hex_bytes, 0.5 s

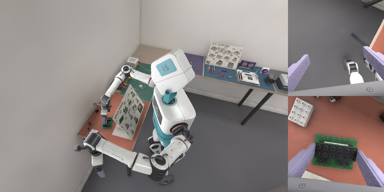R -319 1150 797, -18 98 0, -1 0 100, 94. L -202 881 309, 0 100 0, -21 0 98, 128. Base. Camera 2029, 3 73 69, 100 -4 0

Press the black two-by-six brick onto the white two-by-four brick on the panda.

7EE7FF87F800800800579800800800800800800000800800800
